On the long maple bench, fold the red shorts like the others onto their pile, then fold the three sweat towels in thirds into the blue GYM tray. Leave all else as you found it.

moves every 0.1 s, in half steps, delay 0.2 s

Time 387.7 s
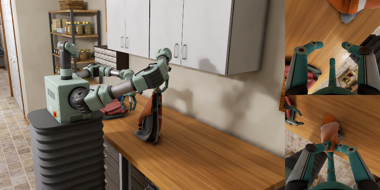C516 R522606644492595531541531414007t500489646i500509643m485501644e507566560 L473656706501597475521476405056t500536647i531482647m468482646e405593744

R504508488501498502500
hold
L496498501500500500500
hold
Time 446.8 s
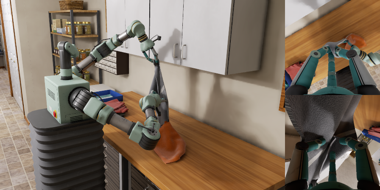C516 R522626671531518594405500531043t500471646i526514647m475515646e503638549 L517565680549587507549479416000t500509648i507496648m497494647e430549698

hold
hold
hold
hold
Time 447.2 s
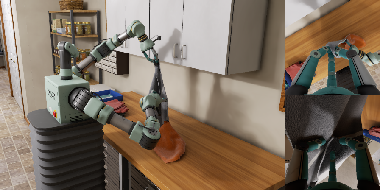C516 R522626672531518593405500531043t500471646i526514647m475515646e504639551 L517565680549587507549479416000t500509648i507496648m497494647e430549698

hold
hold
hold
hold
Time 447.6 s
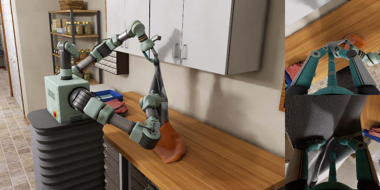C516 R522626672531518593405500531043t500471646i526514647m475515646e504639551 L517565680549587507549479416000t500509648i507496648m497494647e430549698

hold
hold
hold
hold
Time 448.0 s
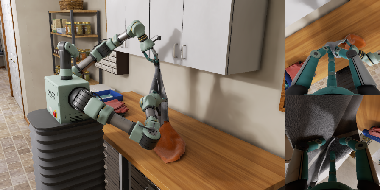C516 R522626672531518593405500531043t500471646i526514647m475515646e504639551 L517565680549587507549479416000t500509648i507496648m497494647e430549698

hold
hold
hold
hold
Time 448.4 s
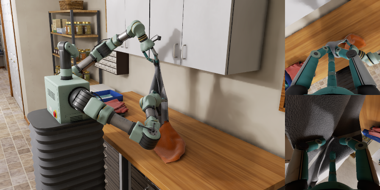C516 R522626672531518593405500531043t500471646i526514647m475515646e504639551 L517565680549587507549479416000t500509648i507496648m497494647e430549698

hold
hold
hold
hold
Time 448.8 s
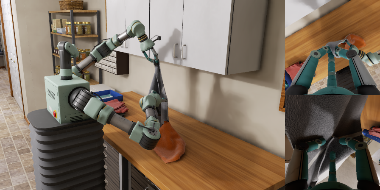C516 R522626672531518593405500531043t500471646i526514647m475515646e504639551 L517565680549587507549479416000t500509648i507496648m497494647e430549698

hold
hold
hold
hold
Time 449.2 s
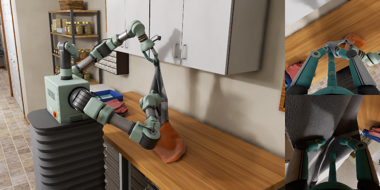C516 R522626672531518593405500531043t500471646i526514647m475515646e504639551 L517565680549587507549479416000t500509648i507496648m497494647e430549698

hold
hold
hold
hold
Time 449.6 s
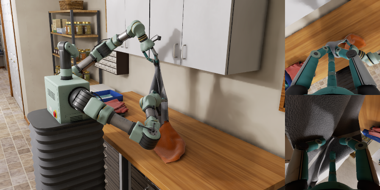C516 R522626672531518593405500531043t500471646i526514647m475515646e504639551 L517565680549587507549479416000t500509648i507496648m497494647e430549698

hold
hold
R497498507t500495500i504503500m495502500
R496500512
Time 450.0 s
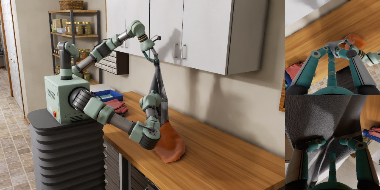C516 R522626672531518593405500531043t500471646i526514647m475515646e504639551 L517565680549587507549479416000t500509648i507496648m497494647e430549698

R495500521m496502500
R496500525i502501500
R495502528e505502528
R495502528
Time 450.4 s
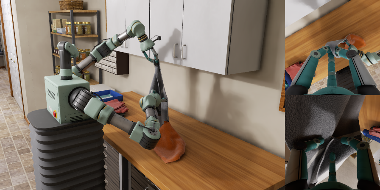C516 R522626674531518593405500531051t500466646i529517647m471517647e504639553 L517565679549587507549479416000t500509648i507496648m497494647e430549698

R494502523
R495500518
hold
hold
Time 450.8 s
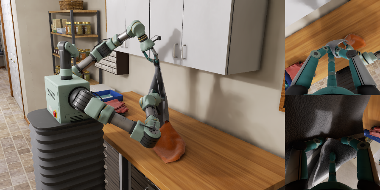C516 R521627679531518594405500531052t500466646i530517647m470517647e504640558 L517565680549587507549479416000t500509648i507496648m497494647e431549699

hold
hold
hold
hold
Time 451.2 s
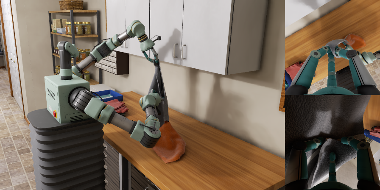C516 R522627680531518593405500531052t500466646i530517647m470517647e505640559 L517565680549587507549479416000t500509648i507496648m497494647e431549698

hold
hold
hold
hold
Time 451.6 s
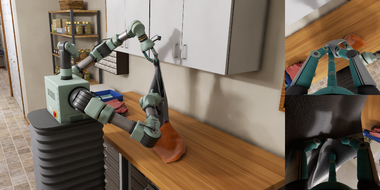C516 R522627680531518593405500531052t500466646i530517647m470517647e505640559 L517565680549587507549479416000t500509648i507496648m497494647e431549698

hold
hold
hold
hold
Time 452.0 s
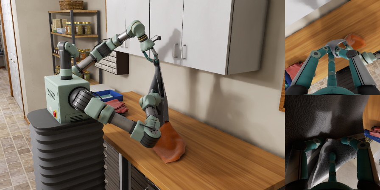C516 R522627680531518593405500531052t500466646i530517647m470517647e505640559 L517565680549587507549479416000t500509648i507496648m497494647e431549698

hold
hold
hold
hold
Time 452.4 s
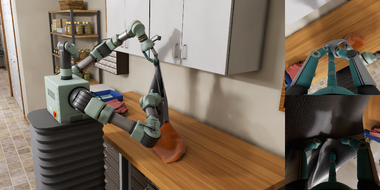C516 R522627680531518593405500531052t500466646i530517647m470517647e505640559 L517565680549587507549479416000t500509648i507496648m497494647e431549699

hold
hold
hold
hold
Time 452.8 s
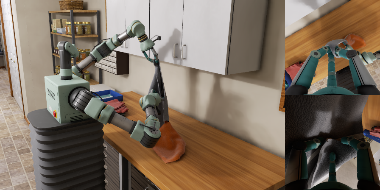C516 R522627680531518593405500531052t500466646i530517647m470517647e505640559 L517565680549587507549479416000t500509648i507496648m497494647e431549699

hold
hold
hold
hold
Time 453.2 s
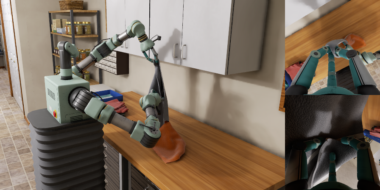C516 R522627680531518593405500531052t500466646i530517647m470517647e505640559 L517565680549587507549479416000t500509648i507496648m497494647e431549699

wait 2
Rt500501500i498499500m501499500
R498496501t500504500i495497500m504498500
R500496500
R500496500t500504500i495497500m504498500
R500496500t500504500i495497500m504498500
R500496500t500504500i495497500m504498500
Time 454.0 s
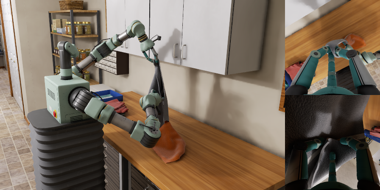C516 R522627680531518593405500531046t500469646i526515647m473516647e505640559 L517565680549587507549479416000t500509648i507496648m497494647e431549698

R500496500t500504500i495497500m504498500
R500496500t500504500i495497500m504498500
R500496500t500504500i495497500m504498500
R500496500t500504500i495497500m504498500
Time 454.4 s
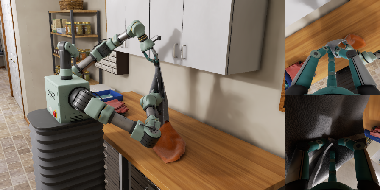C516 R523627680531518593405500531036t500473646i521512647m477513647e505640559 L517565680549587507549479416000t500509648i507496648m497494647e431549698

R500496500t500504500i495497500m504497500
R500496500t500504500i495497500m504497500
R500496500t500504500i495497499m504497500
R500496500t500504500i495497499m504498500
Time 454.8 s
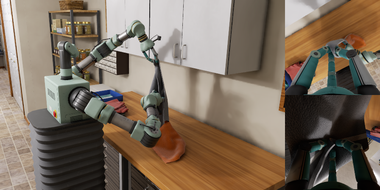C516 R523627680531518593405500531025t500478646i516509647m481511647e505640558 L517565680549587507549479416000t500509648i507496648m497494647e431549699

R501496502t500504500i495497500m505498500
Rt500504500m505498500
R498496501t500504500i496498500m505497500
Rt500504501i495497500m505497500
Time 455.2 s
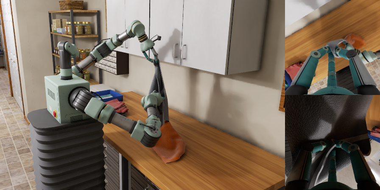C516 R524627680531518593405500531014t500483646i510506646m486508647e505639558 L517565680549587507549479416000t500509648i507496648m497494647e431549699

Rt500504501i495497500m505497500
Rt500505500i495497500m505497500
Rt500507499i494496499m505497499
Rt500508499m506496499
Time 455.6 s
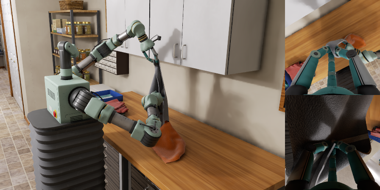C516 R525627680531518593405500531005t500487647i506504648m491506647e505639558 L517565680549587507549479416000t500509648i507496648m497494647e431549699

Rt500503499m507496499
Rt500505498m504497498
Rt500514493i483489489m515491490
Rt500523487i474484480m524485481
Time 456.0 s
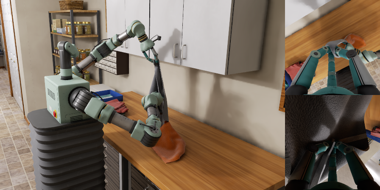C516 R525627680531518593405500531003t500488649i505504649m492505649e505639558 L517565680549587507549479416000t500509648i507496648m497494647e431549699

Rt500527483i469481473m529482475
Rt500526484
hold
hold
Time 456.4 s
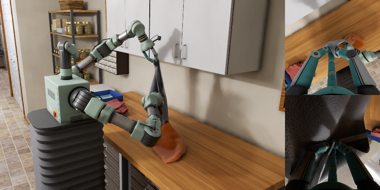C516 R525627680531518593405500531000t500490648i504504649m494505648e505639558 L517565680549587507549479416000t500509648i507496648m497494647e431549699

hold
hold
hold
hold
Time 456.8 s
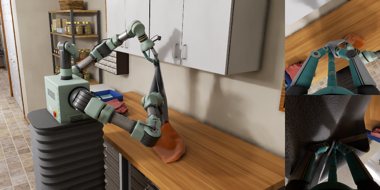C516 R525627680531518593405500531000t500490648i504504649m494505648e505639558 L517565680549587507549479416000t500509648i507496648m497494647e431549699

hold
hold
hold
hold
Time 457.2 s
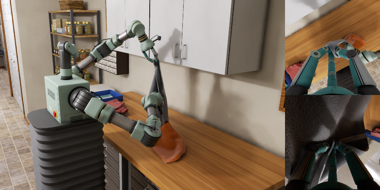C516 R525627680531518593405500531000t500490648i504504649m494505648e505639558 L517565680549587507549479416000t500509648i507496648m497494647e431549698

hold
hold
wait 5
R486498490497502502500 L497500502
R474496479492502506500 L498504504
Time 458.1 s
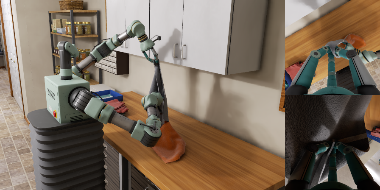C516 R525627680531518593405500531000t500490648i504504649m494505648e505639558 L517565680549587507549479416000t500509648i507496648m497494647e431549698

R459492465487502509500e508472477 L501508504
R449488458484502511500e513456476 L502510506502498499500
R442484452479502512500e514452478 L505514507
R441482454479502512500e514452485 L506514508
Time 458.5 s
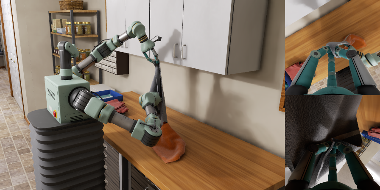C516 R520626675531524592405498533000t500490648i504504649m494505648e506637556 L517566680549587507549479416000t500509648i507496648m497494647e431550699

R441480458479502515500e515450494 L507514510503500500500
R442480462478504518500e517446503 L507514510
R443472464477506519500e521434512 L510514510503498500500
R443464464473510521500 L510512510502496499500
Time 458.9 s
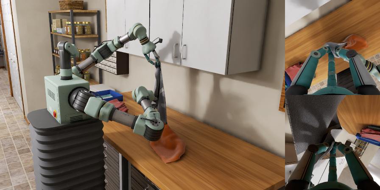C516 R510624666530539587407494535000t500490648i504504649m494505648e508628552 L519569682549587509550480416000t500509648i507496648m497494647e432552699

R443458464472510522500 L511514509503496500500
R444452466473512524500 L512512511503496500500
R446448472473512524500 L511512512
R451446478473512521500 L510512510502496499500
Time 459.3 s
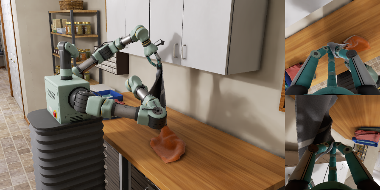C516 R500618659528557577410488542000t500490648i504504649m494505648e512614556 L522572683549587511552482417000t500509648i507496648m497494647e434553698

R454444486473512521500 L510510510502496499500
R457442494474514518500 L509510509502496499500
R459440497475516517500 L506510508500496500500
R462436497476516514500 L506510508500496500500
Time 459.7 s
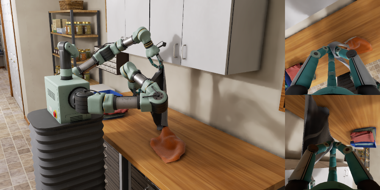C516 R491609654525573564416484552000t500490648i504504649m494505648e514597565 L525575685548587513554483418000t500509648i507496648m497494647e435555696

R463432499478516513500 L506510508
R467428501478516513500 L506510505502496499500
R468426503476516514500 L505510507
R472424505476516514500 L505508507502496499500
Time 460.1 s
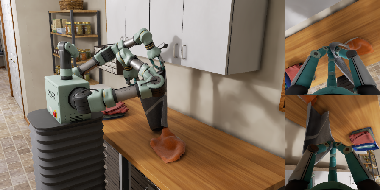C516 R485599653524583551423485562000t500490648i504504649m494505648e512579576 L527577687548587514556483419000t500509648i507496648m497494647e437556695

R477434506481514511500 L503506508
R482448505486510508500 L502504506499498498500m526519477
R488470504
R493486500497502502500
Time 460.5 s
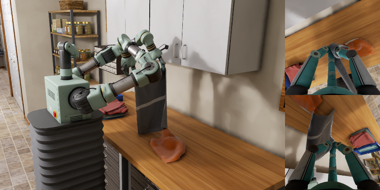C516 R481585654521592534432488572000t500490648i503503649m493505648e506563584 L529579687547587515557483420000t500509648i507496649m497494647e438557694

L498498504502498499500
hold
hold
hold
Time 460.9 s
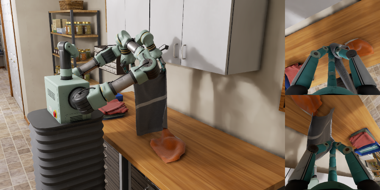C516 R480582654520593531433489574000t500490648i503503649m493505648e504559585 L529580687547587515558483420000t500509648i507496649m497494647e438558694

hold
hold
hold
hold
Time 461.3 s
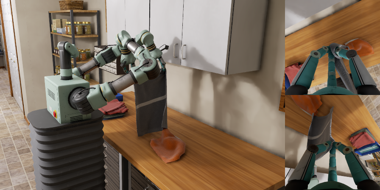C516 R480582654520593532433489574000t500490648i503503649m493505648e504559585 L529580687547587515558483420000t500509648i507496649m497494647e438558694

hold
hold
hold
hold
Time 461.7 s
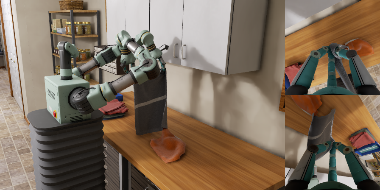C516 R480582654520593532433489574000t500490648i503503649m493505648e504559585 L529580687547587515558483420000t500509648i507496649m497494647e438558694

hold
hold
hold
hold
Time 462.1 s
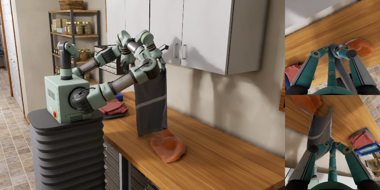C516 R480582654520593532433489574000t500490648i503503649m493505648e504559585 L529580687547587515558483420000t500509648i507496649m497494647e438558694

hold
hold
hold
hold
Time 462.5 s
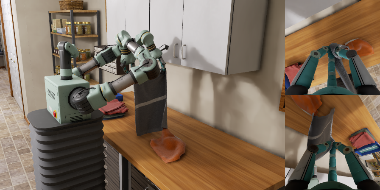C516 R480582654520593532433489574000t500490648i503503649m493505648e504559585 L529580687547587515558483420000t500509648i507496649m497494647e438558694

R498498490 L497496500500502497500
R502494479497502500500 L498494490500504497500
R509492464496506501500 L498490480500506497500
R515490451494510502500 L498488470503508498500
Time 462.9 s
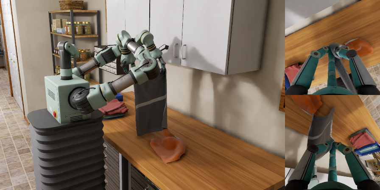C516 R480582653520593531433489574000t500490648i503503649m493505648e504559585 L529580687547587515557482420000t500509648i507496649m497494647e438558694

R517490444494510502500 L498486465503508498500
R517490444494510502500 L498488462503508498500
R518494446494510502500 L501492463500508497500
R519496447494512502500 L502496464500510497500
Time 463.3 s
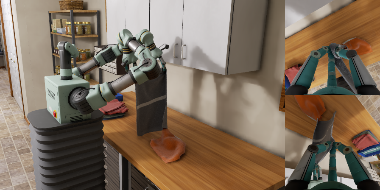C516 R483581646520594527437491577000t500490648i503503649m493505648e504558578 L529578682548587514554483417000t500509648i507496649m497494647e439557692

R519498447494510502500 L503496466499510498500
R519498447494510502500 L503496466500510500500
R518498446494512502500 L502496464500510500500
R518500446494512502500 L503498462502512499500
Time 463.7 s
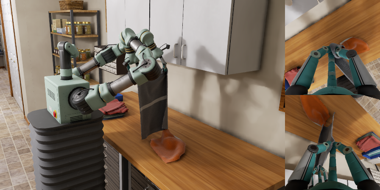C516 R488580635520595522443493582000t500490648i503503649m493505648e503557569 L530577674549586510548483414000t500509648i507496649m497494647e440556688

R517500444494512502500 L502498464500512497500
R517500447494510502500 L503498466500510497500
R515498455494510502500 L501498473500508500500
R512498468 L501498480500506500500
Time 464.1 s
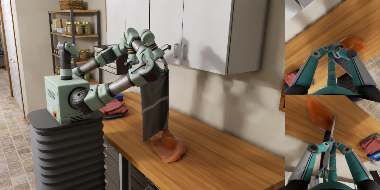C516 R492580626520596517449495586000t500490648i503503649m493505648e502557559 L532577667550586507543483411000t500509648i507496649m497494647e441556683

R503500481497504500500 L499496491
L497496500500502497500
hold
hold
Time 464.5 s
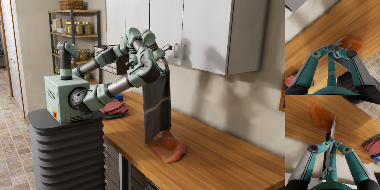C516 R494580619520597514453497588000t500490648i503504649m493505648e501556553 L533578662550587505539483409000t500509648i507495649m497494647e442556680

hold
hold
hold
hold
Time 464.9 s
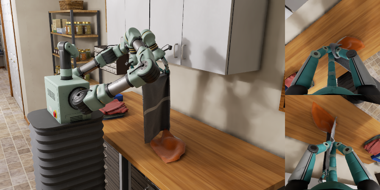C516 R494580619520597514453497588000t500490648i503504649m493505648e501556553 L533577662550586505538482409000t500509648i507495649m497494647e442556680

hold
hold
hold
hold
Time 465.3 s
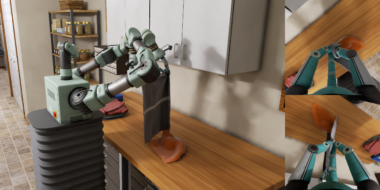C516 R494580619520597514453497588000t500490648i503504649m493505648e501556553 L533577662550586505538483409000t500509648i507495649m497494647e442556680

hold
hold
hold
hold
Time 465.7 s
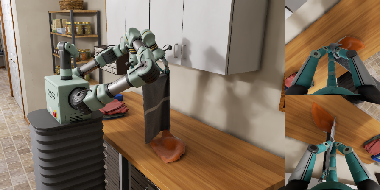C516 R494580619520597514453497588000t500490648i503504649m493505648e501556553 L533577662550586505538482409000t500509648i507495649m497494647e442556680

hold
hold
hold
hold
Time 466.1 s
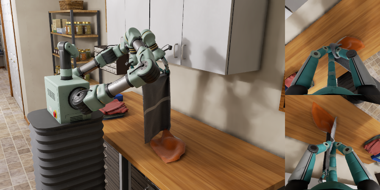C516 R494580619520597514453497588000t500490648i503504649m493505648e501556553 L533577662550586505538483409000t500509648i507495649m497494647e442556680

hold
hold
hold
hold
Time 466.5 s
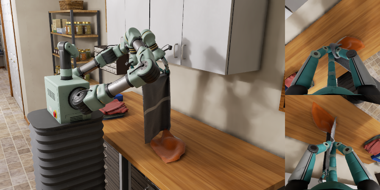C516 R494580619520597514453497588000t500490648i503504649m493505648e501556553 L533577662550586505538482409000t500509648i507495649m497494647e442556680

hold
R493506507 L493506507e509512506
R485514517497500500500 L490514510500500500500e508520519
R477524533494500499500 L486526515501502502500
R471530542493498497500 L484534519
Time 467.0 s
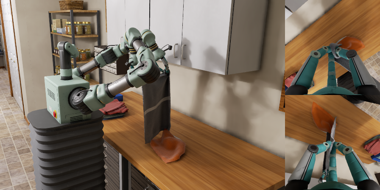C516 R494580619520597514453497588000t500490648i503504649m493505648e501556553 L533577662550586505538483409000t500509648i507495649m497494647e442557681

R467536547493498497500 L480540521501502502500
R465536548493498497500 L480540521498502501500
R467538547 L480538521500502503500
R468536544 L479538522500500503500
